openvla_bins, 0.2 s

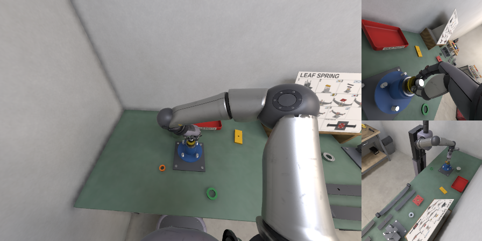R 47 82 552, 0 66 75, 97 -19 16, 20, tips 14 23 104, 20 55 105, 6 56 105, -8 37 47. Base. Head 4 49. Camera 646, 0 -66 -75

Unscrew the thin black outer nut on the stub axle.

128 128 128 128 71 63 15 128 128 128 128 128 128 128 128 128 128 128 128 128 128 128 128 128
